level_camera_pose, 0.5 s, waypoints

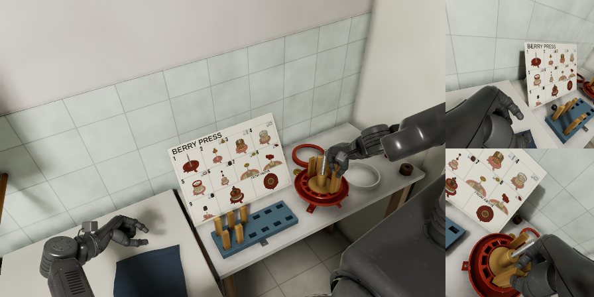R 299 721 729, 0 100 0, -43 0 90, 0, tips 16 36 125, 17 58 126, 7 45 63, -10 43 56, -22 42 51. L -293 691 506, 73 67 13, 18 0 -98, 11, tips 15 -28 124, 15 -66 126, 6 -43 74, -10 -40 66, -22 -39 59. Base. Camera 883, -7 62 78, 99 10 0
R575680432500600500457500590000t500500500i500500500m500500500r500500500l500500500 L427673377573567513518500402011t500500500i500500500m500500500r500500500l500500500 B500500500

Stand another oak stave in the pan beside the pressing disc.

R575681432500600500458500591000t502514495i502486495r500499500 L427673377574566513518500402012m500500499
